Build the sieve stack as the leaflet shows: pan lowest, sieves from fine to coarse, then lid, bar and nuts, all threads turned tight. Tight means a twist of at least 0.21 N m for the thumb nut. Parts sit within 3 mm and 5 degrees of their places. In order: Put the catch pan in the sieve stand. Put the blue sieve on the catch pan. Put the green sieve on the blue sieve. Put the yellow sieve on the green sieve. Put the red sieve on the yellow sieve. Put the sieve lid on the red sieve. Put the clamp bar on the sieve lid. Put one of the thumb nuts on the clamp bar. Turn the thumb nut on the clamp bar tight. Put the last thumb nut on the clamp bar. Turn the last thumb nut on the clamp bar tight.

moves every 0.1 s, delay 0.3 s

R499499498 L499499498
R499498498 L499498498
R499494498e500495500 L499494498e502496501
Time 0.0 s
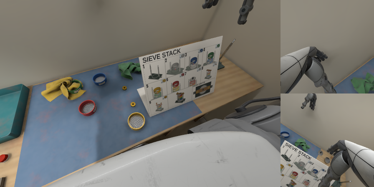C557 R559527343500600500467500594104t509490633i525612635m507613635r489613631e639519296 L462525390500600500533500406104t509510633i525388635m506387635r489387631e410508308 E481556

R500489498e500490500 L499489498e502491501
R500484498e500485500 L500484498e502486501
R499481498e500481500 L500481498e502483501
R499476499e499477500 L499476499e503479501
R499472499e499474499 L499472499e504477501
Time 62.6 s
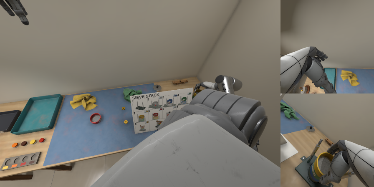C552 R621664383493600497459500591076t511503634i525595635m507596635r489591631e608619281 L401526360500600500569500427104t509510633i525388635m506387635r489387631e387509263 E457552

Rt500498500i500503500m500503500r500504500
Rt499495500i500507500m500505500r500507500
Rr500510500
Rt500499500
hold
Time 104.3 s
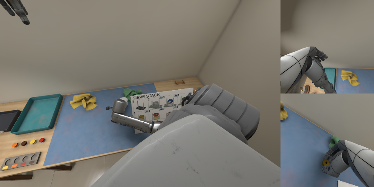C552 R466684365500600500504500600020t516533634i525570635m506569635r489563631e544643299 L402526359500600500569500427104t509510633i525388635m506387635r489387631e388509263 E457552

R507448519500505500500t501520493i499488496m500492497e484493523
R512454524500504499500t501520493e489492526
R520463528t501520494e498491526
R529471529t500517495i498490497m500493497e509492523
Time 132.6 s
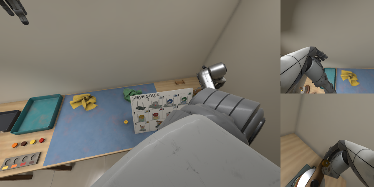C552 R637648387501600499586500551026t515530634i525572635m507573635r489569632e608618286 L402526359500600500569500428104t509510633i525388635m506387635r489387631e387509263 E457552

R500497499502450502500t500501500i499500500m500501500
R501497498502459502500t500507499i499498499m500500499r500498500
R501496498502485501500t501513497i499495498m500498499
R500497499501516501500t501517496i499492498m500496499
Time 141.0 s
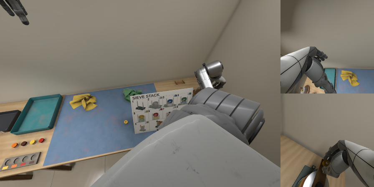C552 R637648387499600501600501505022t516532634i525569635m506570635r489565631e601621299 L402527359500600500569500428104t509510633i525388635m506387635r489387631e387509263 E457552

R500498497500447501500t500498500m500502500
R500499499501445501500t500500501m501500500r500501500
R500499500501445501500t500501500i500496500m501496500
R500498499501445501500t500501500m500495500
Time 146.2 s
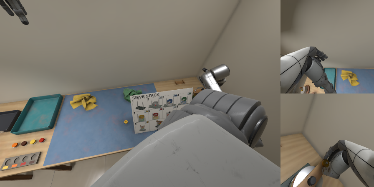C552 R636648387500600499576501565026t515530634i525572635m507573635r488568631e616610281 L402526359500600500569500428104t509510633i525388635m506387635r489387631e387509263 E457552

R501497498502457502500t500507498i499498499m500499499r500498500
R501497499502482501500t501512496i499495498m500497498
R500497500501512501500t501512497m500496498
R499498500501536501500t501514496i499494498m500496499
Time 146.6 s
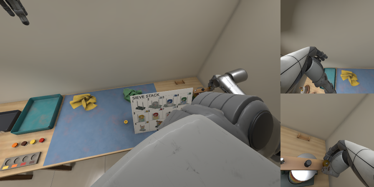C552 R636648387501600498520501598023t515531635i525569636m506570636r488568631e626595274 L401527360500600500569500427104t509510633i525388635m506387635r489387631e387509263 E457552

R500498500501549500500t501515496i499493498
R500498500501554499500t501514496
R500498500500556499500t501515496i499492498m500493498r500498500
R500498500500556499500t501515496
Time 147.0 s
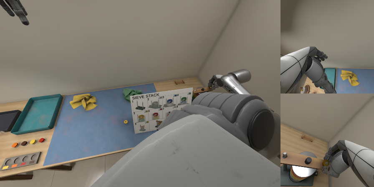C552 R636648387499600499533501594021t516533634i524569635m507570635r488566631e623601275 L401527360500600500569500428104t509510633i525388635m506387635r489387631e387509263 E457552

R500498499499556499500t501513496i499493498m500494498e467527552
R500498499499551499500t500506498i500497499m500498499r500501500
R500497499499543499500t500500499i500501500m500501500
R499497498499519499500t500499500r500502500
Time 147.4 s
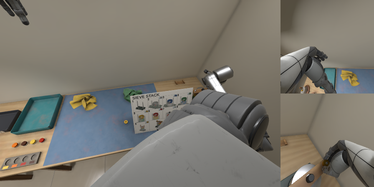C552 R637648387499600501590500544020t516533634i524569635m507569635r488564631e609617290 L401527360500600500569500428104t509510633i525388635m507387635r489387631e387509263 E457552

R500498498499488499500i500501500m500501500r500502500e509494491
R501498497500464500500i500501500m500501500r500502500
R501498497500451501500t500498500i500502500m500502500r500503500
R500498498500446501500t500497500i500503500m500503500r500503500e533474454
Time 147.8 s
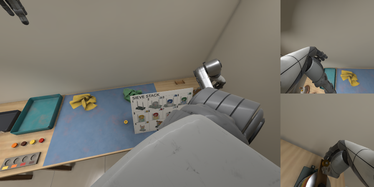C552 R637648386500600500600500503023t515531634i525570635m507571636r488566631e604619297 L402527359500600500569500427104t509510633i525388635m507387635r489387631e387509262 E457552

R500499499501445500500t500501500i500499500m500498500r501500500
R500499499501445501500t501505500i500495500m500494499r500499500
R500498499501445501500t500506499i500497499m500498499
R500497499502449502500t501512497i499494498m500497499r500498500
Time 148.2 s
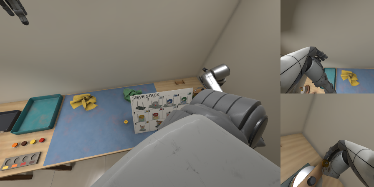C552 R637648387500600498576501565028t515529634i525573635m507574636r488569632e617609281 L402526359500600500569500428104t509510633i525388635m506387635r489387631e387509263 E457552

R500497499502457502500t501517495i499492497m500496498r500498500
R501496499502482501500t501516495i499493498
R501497500502513501500t501516495m500494498r500499500
R500497500501537501500t501515495
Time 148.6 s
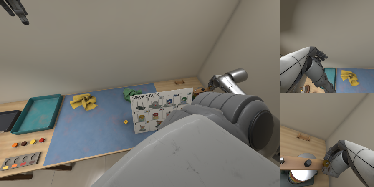C552 R636648387501600499512501599021t516532634i525569635m507571635r489567632e629589274 L401526360500600500569500427104t509510633i525388635m506387635r489387631e387509263 E457552

R500497500500549500500t501515495
R500497500500554499500t501515496
R500497500501555499500t501515496
R500497499500556499500t501515496
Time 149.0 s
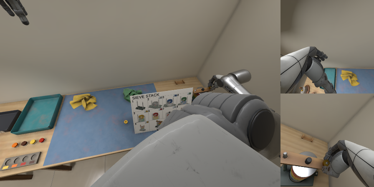C552 R636648387500600499525501597020t516533634i525569635m507571635r489566631e626595273 L401526360500600500569500428104t509510633i525388635m506387635r489387631e387509263 E457552

R501497499500556499500t500513496m499495498e468527552
R501497499499551499500t500506498i500497499m500498499
R500497498499544499500t500499500i500500499m501500500
R500497498499530499500i500501500m500501500r500501500
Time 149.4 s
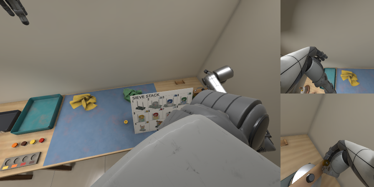C552 R636648387499600500590501545020t516533634i525569635m507571635r489566631e610615289 L401527359500600500569500428104t509510633i525388635m506387635r489387631e387509263 E457552

Rm500501500
Rt500499500i500501500m500501500r500502500
Rt500499500i500502500m500502500r500503500
Rt500498500
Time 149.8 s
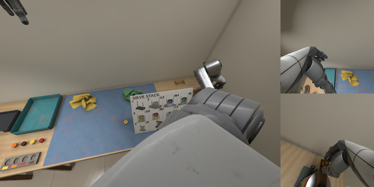C552 R637648386500600501600500493023t515531634i525570635m507572635r489566631e602619302 L402526359500600500569500427104t509510633i525388635m506387635r489387631e387509262 E457552

R500499499500490500500
R500499499500475500500r500502500e517492476
R500499498500460500500t500499500r500505500
R500498497500451501500t500499500i500501500
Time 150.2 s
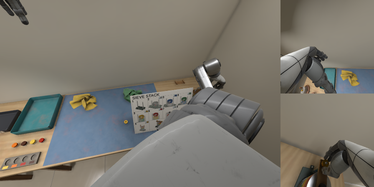C552 R637647387500600500600500494027t515530634i525572635m507573635r489569632e603619301 L402526359500600500569500428104t509510633i525388635m506387635r489387631e387509263 E457552

R500498497501446501500t500499500e533473453
R501498498501445501500t500501500r500499500
R500498498501444501500t501504500i500497500m500496500r500495500
R500498499502445502500m500495500r500494500
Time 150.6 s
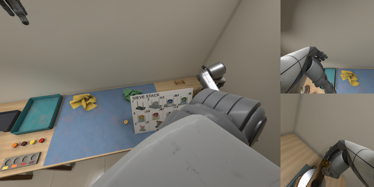C552 R637648387500600499591500540028t515529634i525573635m507574635r489574632e611614289 L402526359500600500569500427104t509510633i525388635m506387635r489387631e387509263 E457552

R500497499502450502500t501504500m500495500
R501497498502457502500t500499500i500497501m500501500
R501497498502482501500t500502499i500501500m500499499r500498500
R501497499502512501500t501509498i499498499m500497499r500498500
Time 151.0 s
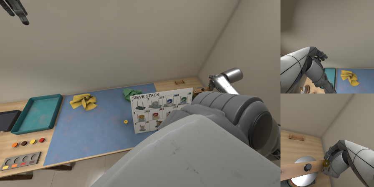C552 R636648387501600498528501596024t515531634i525571635m507571636r489569632e628593274 L401527360500600500569500428104t509510633i525388635m506387635r489387631e387509263 E457552

R499498499501536501500t501515496i499494498m500495499
R499498500500549500500t501516495i499493498
R499499500500554499500t501516495i499493498m499494498
R499499500500556499500t501515496
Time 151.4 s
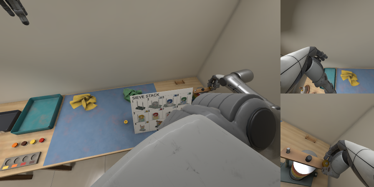C552 R636648387500600499510501599023t515531634i525570635m507570635r489567632e629589274 L401526360500600500569500427104t509510633i525388635m506387635r489387631e387509263 E457552

R500498500500555499500t501515496i499493498m500493497r500499500
R500498500500555499500t501514496m500494498e468528551
R500498499499551499500t500506498i500497499m500497499
R500498499499544499500t500500499i500501500m499500500r500501500
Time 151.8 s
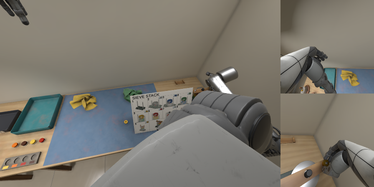C552 R637648387499600500573501568021t516533634i525569635m506570635r489566631e618608280 L401527360500600500569500428104t509510633i525388635m506387635r489387631e387509263 E457552

R499498499499519499500t500499500m500501500r500502500
R499498499499488499500i500501500m500501500r500502500e509494492
R500498498499463500500t500499500i500501500m500501500r500502500
R501498497500451500500t500498500i500502500m500501500r500502500
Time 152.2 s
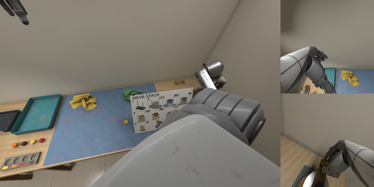C552 R637648387499600501600501504022t516532633i525570635m506570635r489566631e605618298 L402526359500600500569500427104t509510633i525388635m506387635r489387631e387509263 E457552

R501498497500446500500r500502500e532472454
R500499498501445501500t500499501i500501501m501499500r500499500
R500498499501445501500t500503501i500497501m501495500r500499500
R500498499501445501500t501504500i500496500
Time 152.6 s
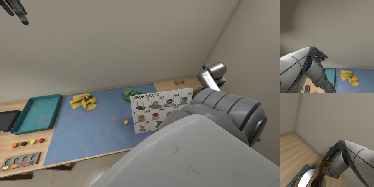C552 R637648387500600499587500549026t515530634i525572635m506573636r489569631e615610284 L402526359500600500569500427104t509510633i525388635m506387635r489387631e387509263 E457552

R501497499502449501500t500502499i500499499m500499499r500498500
R501497498502457502500t500506498i499498499m500499498
R501497498502482502500t501512497i499496499m499497498
R501497499501513501500t501517495i499493498m499496498
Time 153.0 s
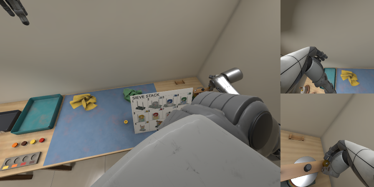C552 R636648387501600498528501596023t515530634i525569635m507570636r489568631e628592274 L401527360500600500569500427104t509510633i525388635m506387635r489387631e387509263 E457552

R500498500501537501500t501516496
R500498500501549500500t501516496i499493498m500495499r500499500
R501498500500554499500t501515496
R501498500500556499500t501515496i499492498m500493499
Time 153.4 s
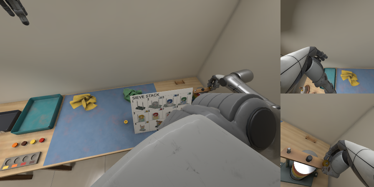C552 R636648387500600499517501599021t516532634i525568635m506570635r489566631e628592274 L401527360500600500569500428104t509510633i525388635m506387635r489387631e387510263 E457552

R501498500500556499500t501515496m500493498r500499500
R501498499500555499500t501514496i499493498m500494498e469528550
R501498498499551499500t500506498i499497499m500497499
R500498498499544499500t500500499i500501500m500501500r500501500
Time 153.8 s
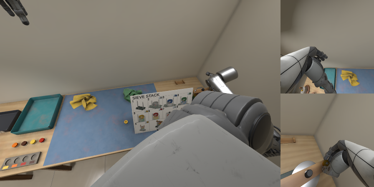C552 R637648387499600500579500561020t516533634i525568635m506570636r489565631e615611284 L401527360500600500569500428104t509510633i525388635m506387635r489387631e387509263 E457552

R500498498499519499500t500500499
R500498497499489499500t500499500i500501500m500501500r500502500e509494492
R501498497499464500500i500501500m500501500r500502500
R501498497500451500500t500499501i500502500m500502500r500503500
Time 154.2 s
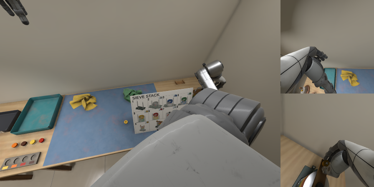C552 R637648387499600501600500500023t515532634i525570635m506572636r489565631e605617299 L402526359500600500569500427104t509510633i525388635m506387635r489387631e387509262 E457552

R500499498500446501500t500498500i500502500m500502500r500503500e532472455
R500499498501445501500t500501500i500501500m500498499r500501500
R500499499501444501500t500501500i500496500m500494499
R500498499501445501500t500500501r500499500
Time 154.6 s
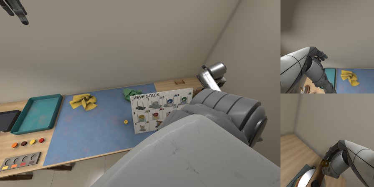C552 R637648387500600499587500549026t515530634i525571635m506573636r489568631e616609284 L402526359500600500569500427104t509510633i525388635m506387635r489387631e387509263 E457552

R500497499502450501500t500501500i500499500m501500500
R500497498502457502500t501508498i499499499m500500499r500498500
R500497498502482501500t501514496i499496499m500498499e506487501
R501497499501513501500t501517495i499493498m499495498
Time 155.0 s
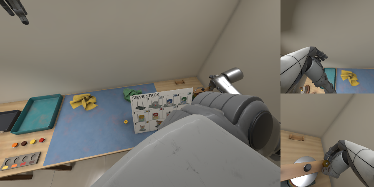C552 R636648387501600498528502596024t515529635i525569635m506569635r489568631e629590274 L401526360500600500569500427104t509510633i525388635m506387635r489387631e387509263 E457552

R500498500501537501500t501515496e475549501
R500498500500549500500t501515496i499492498m500493498r500499500
R500498500500554500500t501515496
R500498500500555499500t501515496
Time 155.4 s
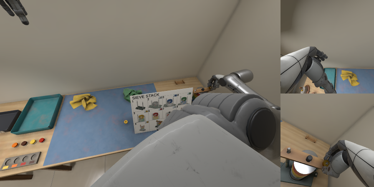C552 R636648387500600499517501599021t516533634i525569635m506570635r489566631e627594274 L401526360500600500569500428104t509510633i525388635m506387635r489387631e387509263 E457552

R500498499500556499500t501515496m500494498e469534543
R500498499500556499500t500513497i499493498m500495499e472523550
R500498499499551499500t500506498i500497499m500498499
R500498499499544499500t500499500i499500500m500500499
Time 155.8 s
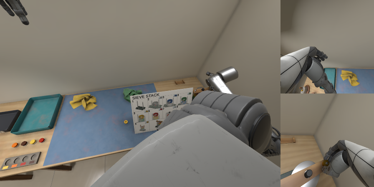C552 R637648387499600500579501561020t516533634i525568635m506570635r489566631e614612284 L401526360500600500569500428104t509510633i525388635m506387635r489387631e387509263 E457552

R499498498499530499500i500501500m500501500r500501500
Rr500502500
R500498498499504500500t500499500i500501500m500501500
Rt500498500i500501500m500501500r500503500
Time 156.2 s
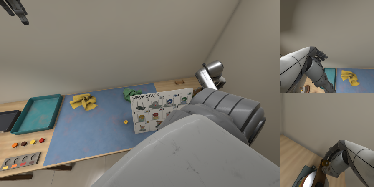C552 R637648387499600501600501499023t515531634i525569635m507571635r489566631e604618300 L402527359500600500569500427104t509510633i525388635m506387635r489387631e387509263 E457552

Rt500497500i499502500m500502500r500503500
hold
R500499499500495500500
R500499499500489500500
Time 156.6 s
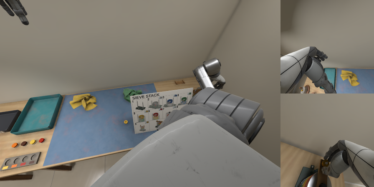C552 R637648387500600500600501492026t515530634i525572636m507573635r489569631e603618302 L402526359500600500569500428104t509510633i525388635m506387635r489387631e387509263 E457552

R501498498500475500500r500502500e518491475
R500498498500461500500i501501500r500504500
R501498497501453500500t500499500r500504500
R500499497501452501500e529475457
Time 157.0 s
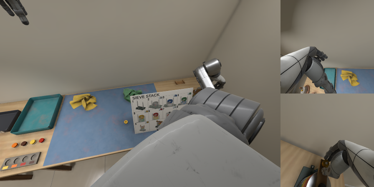C552 R637648387500600500600500503029t515528634i524573635m507574635r489570631e607616297 L402527359500600500569500427104t509510633i525388635m506387635r489387631e387509263 E457552

R500499498501451501500
R499498499501451501500t500502500i500498500m500498500r500498500
R500498499501451501500t501505500i500495500m500495500r500495500
R500498498502452501500i500495500m500495500r500495500
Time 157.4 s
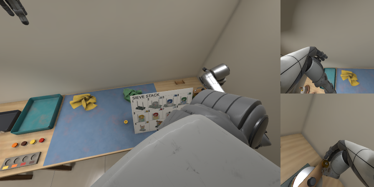C552 R637648387500600499578501563030t515528634i525574635m507574635r489574631e619606281 L401526359500600500569500428104t509510633i525388635m506387635r489387631e387509263 E457552

R501498498502457502500t500501500i500499500m500499500r500495500
R501497498501465502500t500506498i499498499m500499499r500496500e518463503
R500497499501491501500t501513497i499494498m500498499e500500501
R500498499501519501500t501516495i499492497m500496498
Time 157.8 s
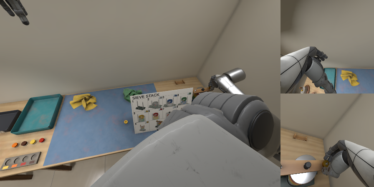C552 R636648387501600499521501598023t515530634i525569636m507570636r489570631e630589274 L401527360500600500569500427104t509510633i525388635m507387635r489387631e387509263 E457552

R499498500501540500500t501515496
R499498500500550500500t501516495i499491497m500495498r500498500
R500498500500555499500t501515496
R500498500500556499500t501515496i498491498
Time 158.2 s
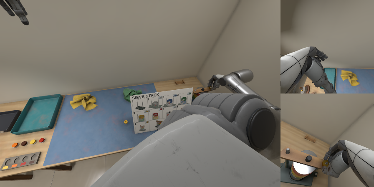C552 R637648387500600499520501598020t516532634i525569635m507570635r489566631e626595274 L401526360500600500569500427104t509510633i525388635m506387635r489387631e387509263 E457552

R500498499500556499500t501516496e469533544
R500498499500556499500t501512497i499494499m499495499e471523550
R500498498499551498500t500504499i500498499m500498500
R500499498498542499500t500499500i500501500m500500499
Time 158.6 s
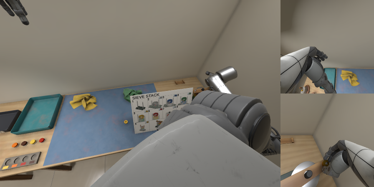C552 R637648387499600500581501558020t516533634i525568635m507570635r489564631e614612285 L401527360500600500569500428104t509510633i525388635m506387635r489387631e387509263 E457552

R500499497499526499500m500500499r500501500
R500498498499511499500t500499500i500501500r500502500
Ri500501499m500501500r500502500
R500499498t500498499i500502499m500502500r500503500
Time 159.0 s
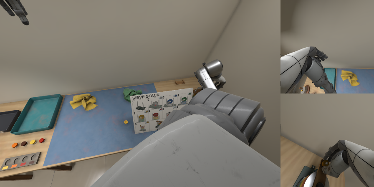C552 R637648387499600500600501497022t515531634i526569635m507571635r489564631e604618301 L402527359500600500569500427104t509510633i525388635m506387635r489387631e387509262 E457552

R500499498500499500500t500499499i500500499m501500500r500501500
R500500499500495500500t500498500i500502500m500501500r500502500
R500501499500489500500i500501500
R500501498500476500500r500502500e517492475
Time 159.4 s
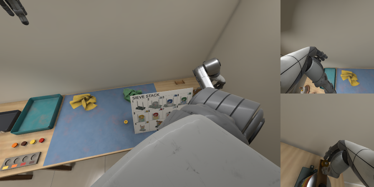C552 R637648387500600500600500492026t515530634i526571634m507573635r489567631e603618302 L402526359500600500569500428104t509510633i525388635m506387635r489387631e387509263 E457552

R500500497501462500500t500499500i499501501m500501500r500504500
R500498497501454501500r500506500
R500498497501452501500t500501501i499501501m500499501r500498500
R500498498501452501500t501504500i500497500m500496500r500495500e529470463
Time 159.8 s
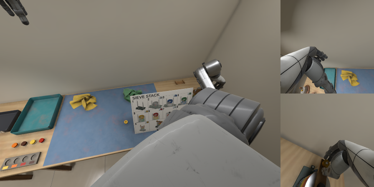C552 R637648386501600499599500516028t515528634i526572634m507573635r489569631e610615292 L402527359500600500569500427104t509510633i525388635m506387635r489387631e387509262 E457552

R500499499501452501500t501505500i500495500m500495500
R500498499501456501500t501505500i500495500m500495500r500494500
R500498499502464501500i500499500m500499500r500498500
R500498499502478501500t501515495i499493497m500497498
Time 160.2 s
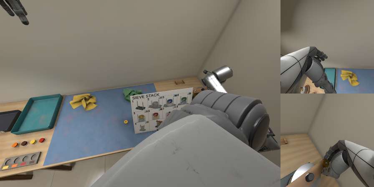C552 R637648387501600498567501574025t515530634i525571635m507571635r489568632e621603278 L401526360500600500569500428104t509510633i525388635m506387635r489387631e387509263 E457552

R500498499501491501500t503527490i498487495m499493497
R500498499501502501500t503531487i498484494m499491496
R500498499501508501500t503531488i498483495m500490497
R500498500501514500500t503530488m500490496r500498500
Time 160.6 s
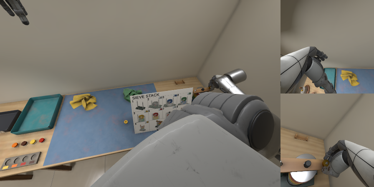C552 R636649387501600499530500595021t516532634i525569635m507570635r489566632e627594274 L401526360500600500569500427104t509510633i525388635m506387635r489387631e387509263 E457552

R500498500500519500500t503529488i498483494
R500498500500522500500t503530488
R500498499500523500500t503530488
R500498499500523500500t503530488i497485495
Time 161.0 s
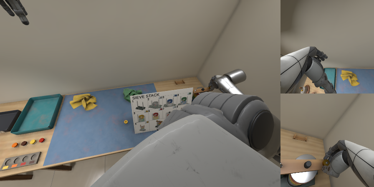C552 R637649387500600500543500590019t516533634i525568635m506569635r489565632e624600275 L401526360500600500569500428104t509510633i525388635m506387635r489387631e387509263 E457552

R501498499500523500500t502530488
R501498499500524499500t502530488
R502498498499524499500t502530488m500489496e489512521
R502498497499523499500t502529488i498487495m500487495
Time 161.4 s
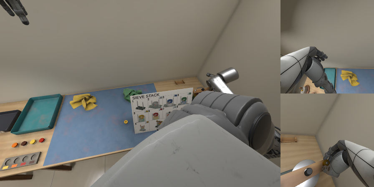C552 R636648387499600500566500576018t516533634i526567635m506569635r489564632e620606278 L401526360500600500569500427104t509510633i525388635m506387635r489387631e387509263 E457552

R503498497500523500500t502528488
R503498496500524500500t502528488i497489495
R502498496499524499500t502529488i497490496
R502498495499524499500t502528489m499485494
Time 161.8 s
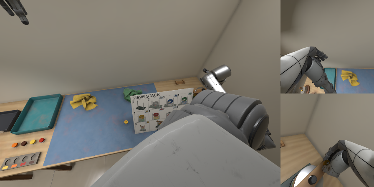C552 R636648387500600500588500548017t516535634i526564634m507572636r489564632e614612286 L402526359500600500569500427104t509510633i525388635m506387635r489387631e388509262 E457552

R503498493499524500500t501526490m499484494
R503498492499524500500t501525490m499483493e487504524
R503498492499523499500t501525490i498492497m499482493e488502524
R502499492499516499500t503528488i498488495m499484495r500498500
